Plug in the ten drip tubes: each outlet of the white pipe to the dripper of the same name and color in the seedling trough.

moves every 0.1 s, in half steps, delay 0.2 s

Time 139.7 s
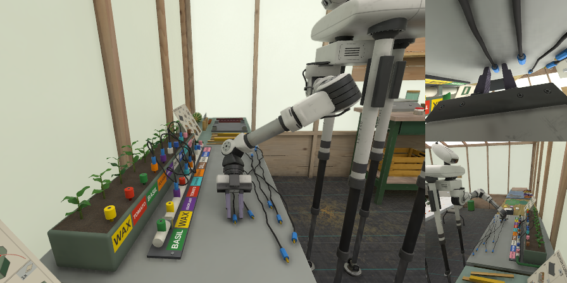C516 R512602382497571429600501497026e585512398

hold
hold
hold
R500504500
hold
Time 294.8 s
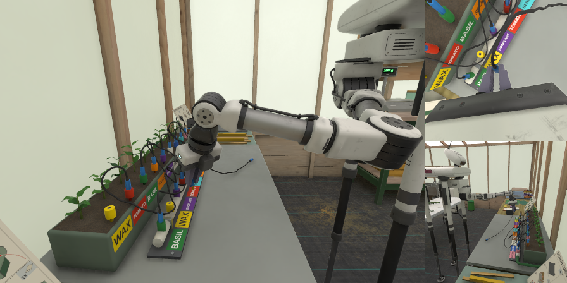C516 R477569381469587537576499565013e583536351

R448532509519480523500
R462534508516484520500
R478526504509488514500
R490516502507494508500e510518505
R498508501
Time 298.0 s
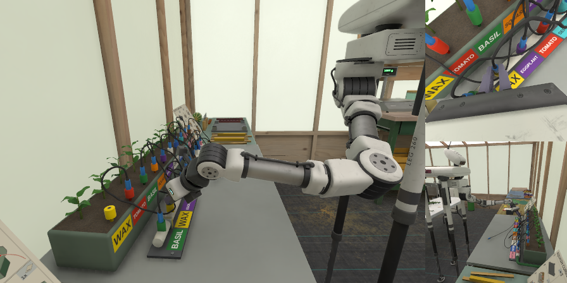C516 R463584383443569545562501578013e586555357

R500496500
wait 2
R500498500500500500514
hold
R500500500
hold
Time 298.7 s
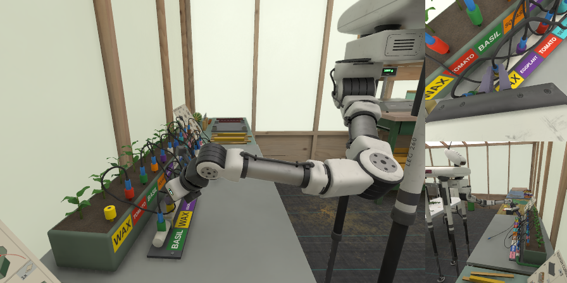C516 R463584383443569545562500578013e586555357

hold
hold
hold
hold
R512482491500500500504
R524460485497498499500
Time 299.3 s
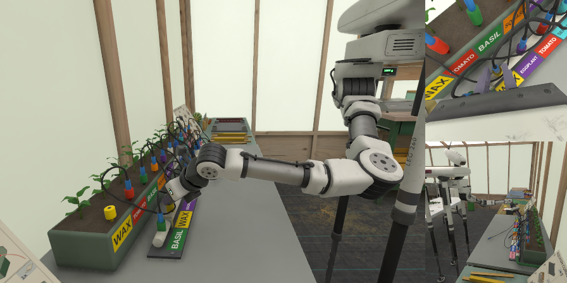C516 R463584383443568545562500578027e586555357

R536432482493490492500
R543416490488480485500e523436464
R547406506486474480500e516416462
R549408522485472476500e503410469
R551416541486472475500e492410478
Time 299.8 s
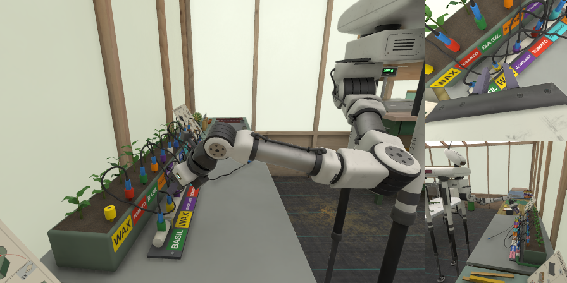C516 R470572380444573538556500583031e590548352

R553424557488472474500
R556438571490472474500
R558450581490472472500
R557464590491472471500e446426516
R556472592494472472500
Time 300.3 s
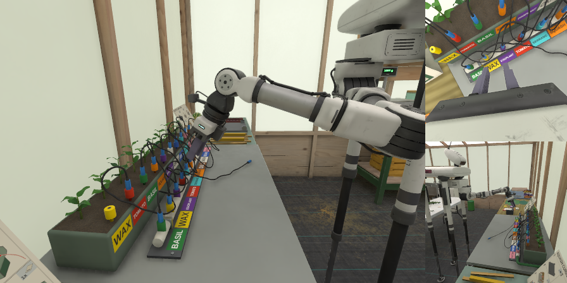C516 R483551392455588516535500594031e588526347

R556480594496472472500
R557486596496472472500e431450539
R556494599498472471500e433452542
R556498599500470470500
R556502599500470472500
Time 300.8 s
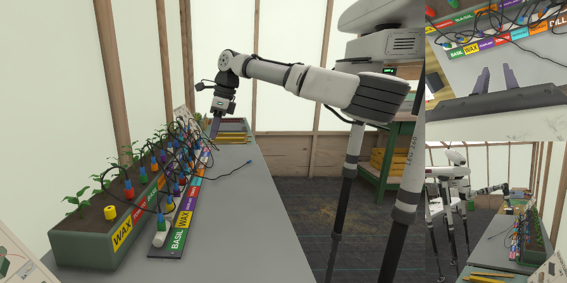C516 R498545416476597502511500599031e573510353

R556506599502472471500e440466552
R555510597504472471500e449454553
R553514597504472471500e451466552
R553520597507472472500
R553524597509472473500
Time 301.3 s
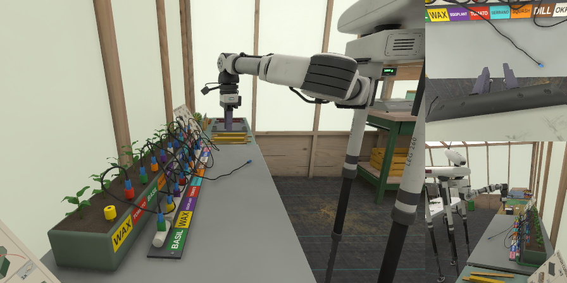C516 R512545442501600500485500599031e557500366

R553530596511472472500
R551534596511472472500e462528542
R549542593512472474500e467540538
R548550589512470476500e471566532
R547560585514470475500e478582527
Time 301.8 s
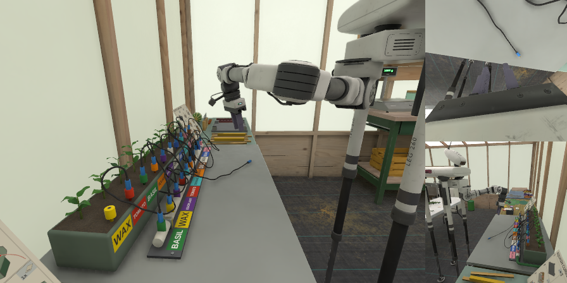C516 R525552467525596510461500592031e545504378

R545568579517472477500e488580519
R539580571519472476500e499582509
R533586560519472478516
R528598547520472480500
R522600537521472482500
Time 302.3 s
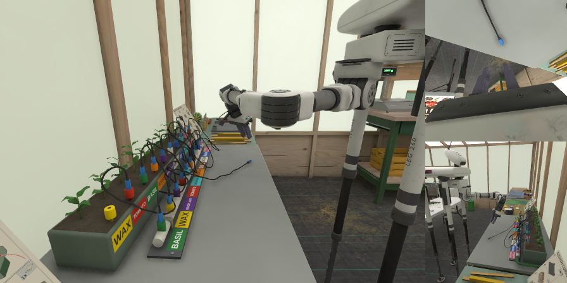C516 R536568488540586531439500579031e540522385

R515592522517476483500
R507576512515480488500e537568484
R502552506512486491500e529544485
R501532502507492495500
R500514500
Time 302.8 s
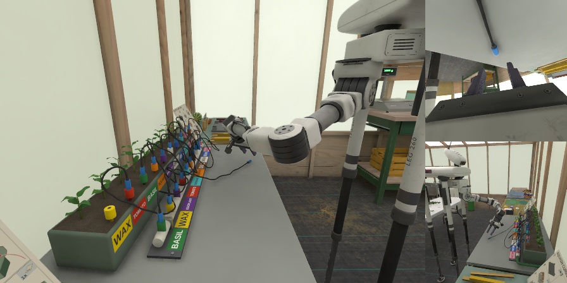C516 R541593497543572554422500562047e549547382

hold
hold
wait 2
R496508501502500499479
R494514502502502499500
R496522501
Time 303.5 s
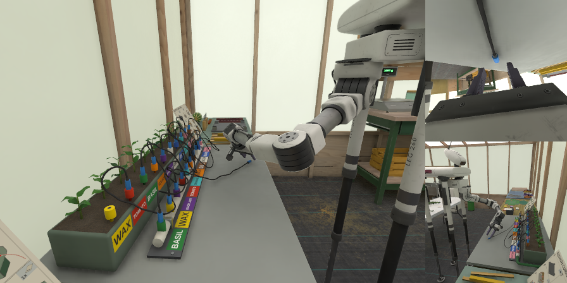C516 R541596497543571556421500561047e550548381

R498526501
R501524502
R500518500
hold
hold
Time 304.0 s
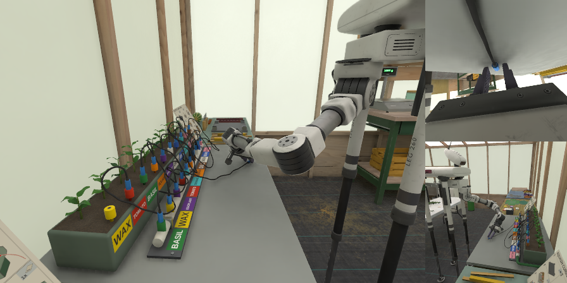C516 R540601497544570557421500561026e551551383

hold
R500504500498500501475
hold
hold
hold
hold
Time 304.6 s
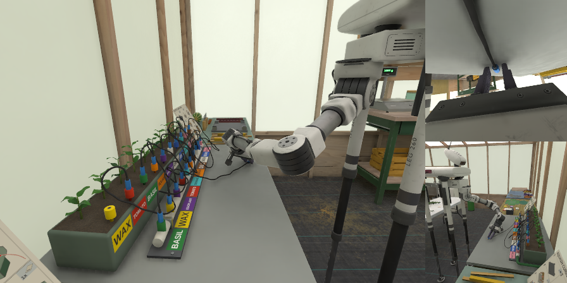C516 R540602497543570557421499561026e551552383

hold
hold
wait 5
R500482496496504501500
R497458491493506505500
R488428479489512511500
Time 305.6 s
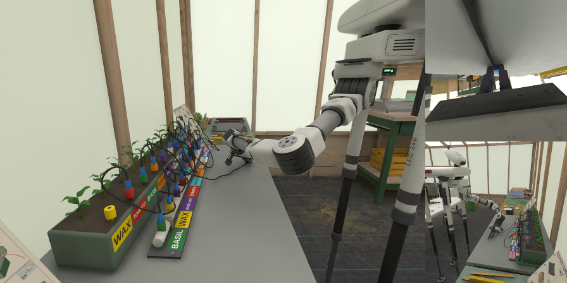C516 R540602497543570557421499561013e551552383

R482414462486516514500e472418493
R471410445483520517500
R464416432481520518500
R458424422481520518500
R456432416484520519500
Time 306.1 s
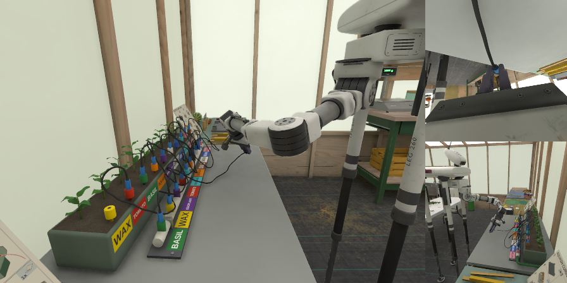C516 R536582488541581542430499571013e545532380

R454440410484522519500e513430472
R451446407484522521500e514430475
R447450404484522521500
R447456404485520523500
R445456403485520523500
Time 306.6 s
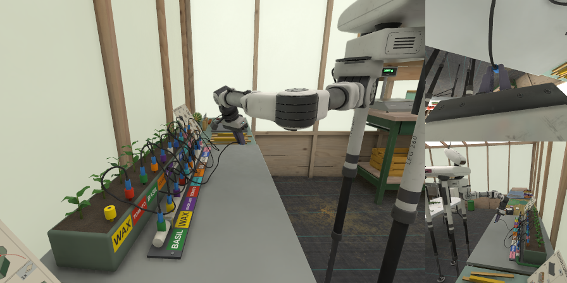C516 R525566466532592522444499583013e549515373

R444462401488522524500e533458468
R441464400488522524500e537460467
R441468400489520523500e541466466
R440472401490520525500
R440474401490522525500
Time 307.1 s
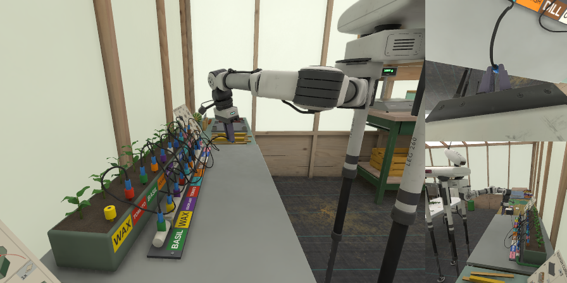C516 R512556443516598508460499591013e555506366

R440478401492522524500
R438478402493520526500e544492469
R436482402495520527500e543496471
R436484402495520527500e540500475
R435488405496522525500e536512476
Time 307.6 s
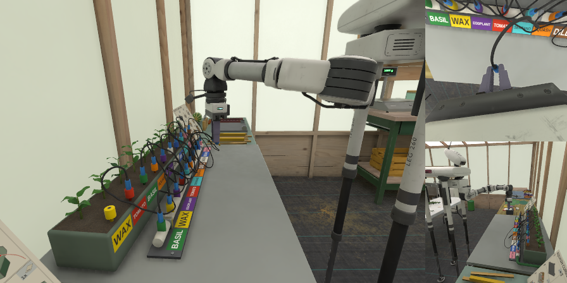C516 R497550417495600500477499597013e566503358

R433488406497522527500e531516480
R431492406499520526500e529524481
R432494408499520526500e522526485
R430498409500520528500e520534486
R427502412502520527500e510536492
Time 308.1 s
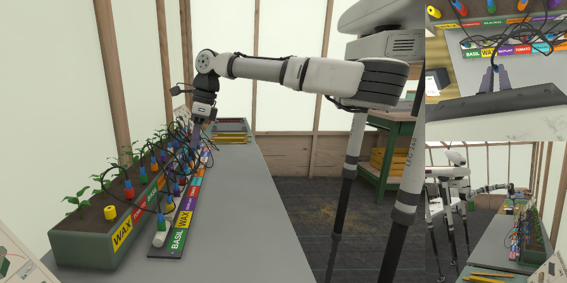C516 R480546392472596500496499600013e575506352

R425506413503520526500e501538497
R422510418503522526500e491538503
R419514421503522526500
R417518426505520526500
R415528433507520525500
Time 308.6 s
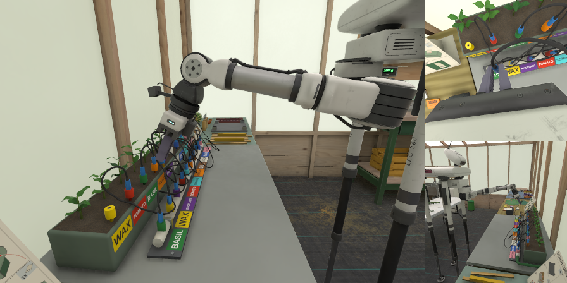C516 R462547369452587508515499599013e577515351

R415536444507520525500
R426544461506516521500
R440546477506514517500
R461538493505510513500
R479526501
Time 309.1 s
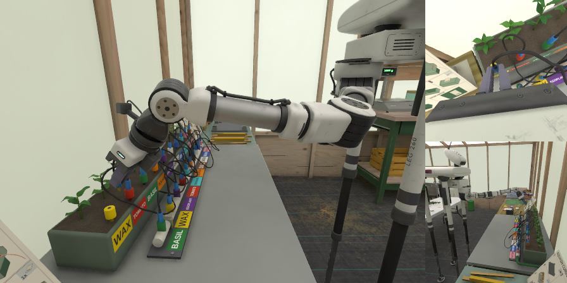C516 R441554351437574522532499595013e565525359

R493512505501502504500
hold
hold
hold
R500500500
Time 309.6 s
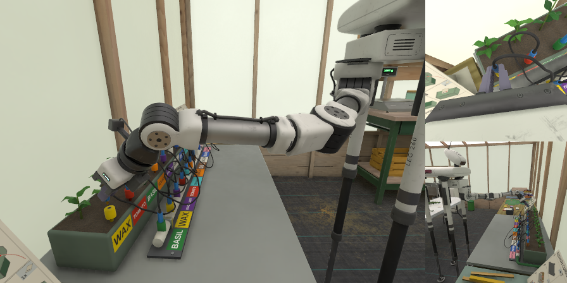C516 R436560350433570526536500593013e560529363

hold
hold
hold
hold
hold
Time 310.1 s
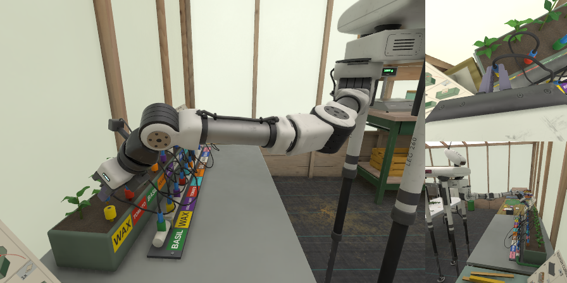C516 R436560350433570526536500593013e560529363

R500506504501500502500
R500514506501500504500
R500518504
R500514500
R500512500
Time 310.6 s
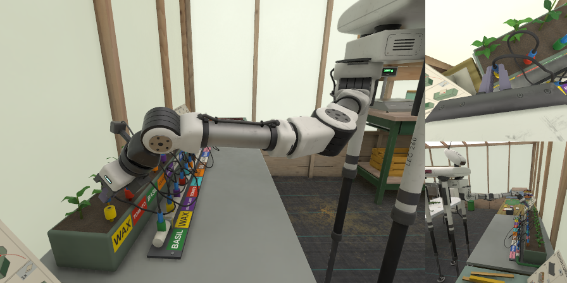C516 R436562351432569527536500593013e561531363

R500512500
R500514500
R500520500e497498499
R500528500500500496500e493498503
R500536500500500494500
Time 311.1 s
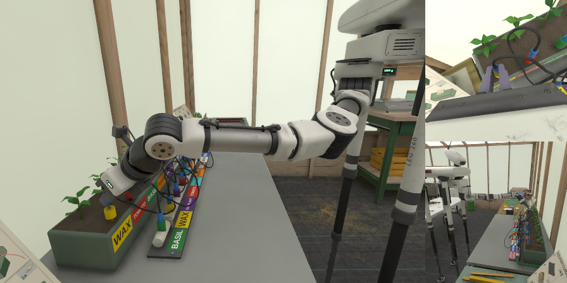C516 R436563351431568527536500593013e561533363

R499536503498500494500
R499542503497500493500
R499546503
R499550503498500490500
hold
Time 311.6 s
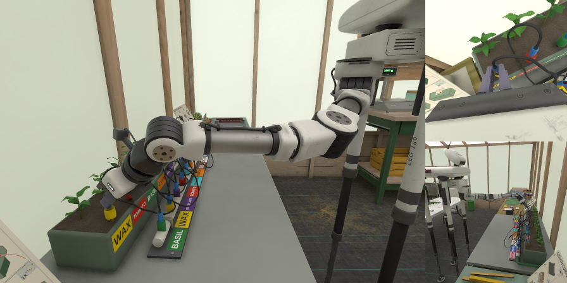C516 R436564351431568526536500593013e561532363

hold
R498530501499502492500
R498516501500502496500
R498506501501500497500
R498496501502500499500
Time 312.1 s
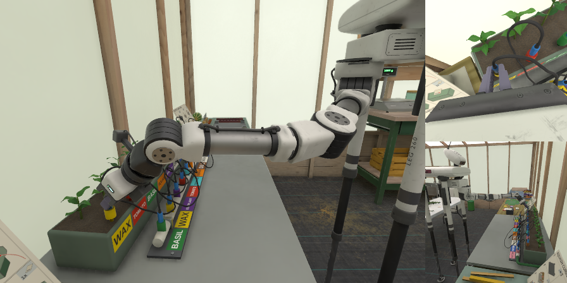C516 R436566351432568527537500593013e561533363

R498494501501500502500
hold
hold
R498496501500500500514
R498500501
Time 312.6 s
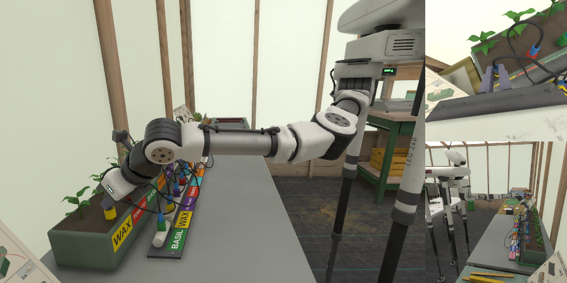C516 R436566351432568527537500593013e561533363

hold
hold
R500500500
hold
hold
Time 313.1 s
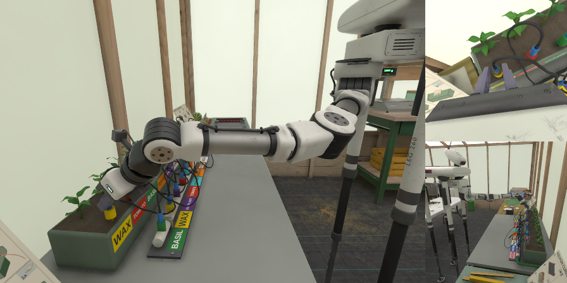C516 R436565351432568527537500593027e561533363

hold
R513484495500500500504
R526464490
R539436485e542478465
R548418486e547470461
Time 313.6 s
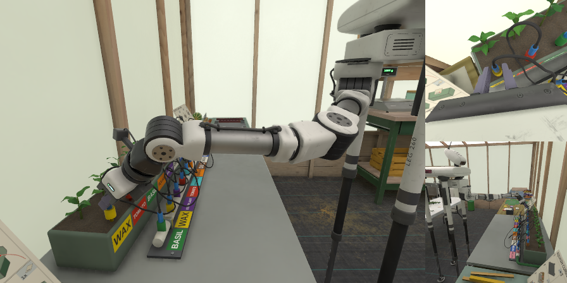C516 R439562350432568527537500593027e564532361

R560412488e555468458
R567416490e560474461
R578428492502500499500e573480460
R590440494
R601456496
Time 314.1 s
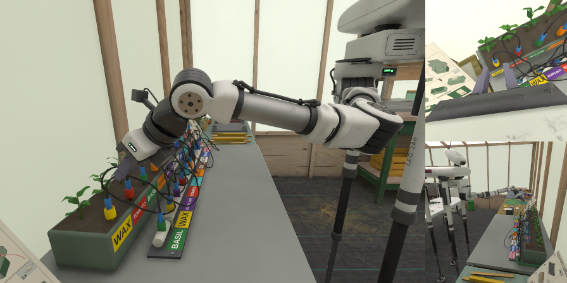C516 R455541348432568527536500593031e579525350

R604468498
R593482497e586514479
R576492497e574510485
R552498498
R532500499
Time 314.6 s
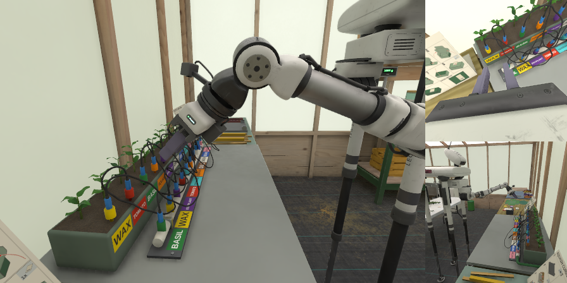C516 R477534347432568527536500593031e597527344

R513500501500500500500
hold
hold
hold
hold
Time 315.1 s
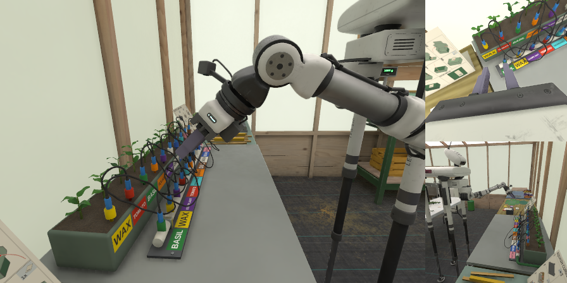C516 R483534347432568527536500593031e605528343

hold
hold
hold
hold
hold
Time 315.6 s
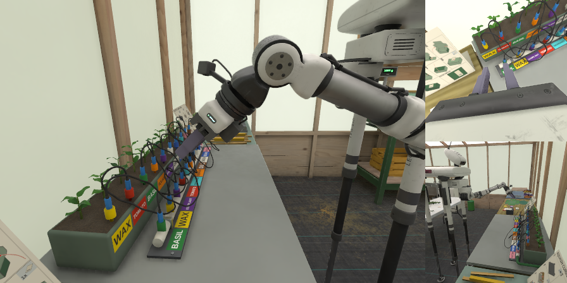C516 R483534347432568527536500593031e604528343

hold
hold
hold
hold
hold
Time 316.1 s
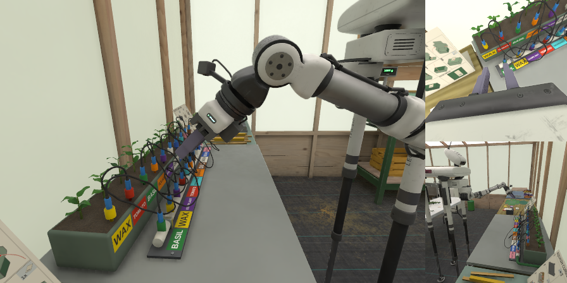C516 R483534347432568527536500593031e604528343

done
